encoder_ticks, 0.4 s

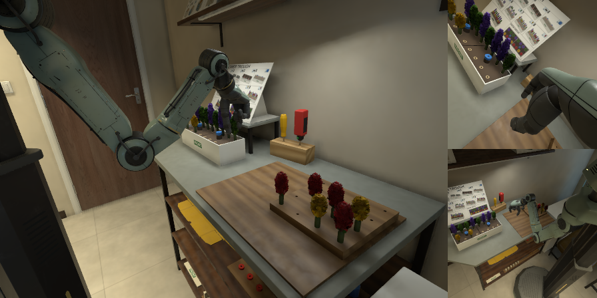R joints 54 19 118 22 -104 -25, 456 -368 209, 1 0 -100, 95 -30 0, 35, tips 19 19 148, 20 93 150, 8 52 90, -13 48 79. Torso joints 693. Base. Camera -368 -574 446, 89 27 -35, 26 -96 -8
2665,2266,3387,2298,860,1767,35,19,19,148,20,93,150,8,52,90,-13,48,79,693,0,0,2048

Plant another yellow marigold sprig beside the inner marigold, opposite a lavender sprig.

2833,2302,3308,2386,837,1626,35,19,19,148,20,93,150,8,52,90,-13,48,80,693,0,0,2048
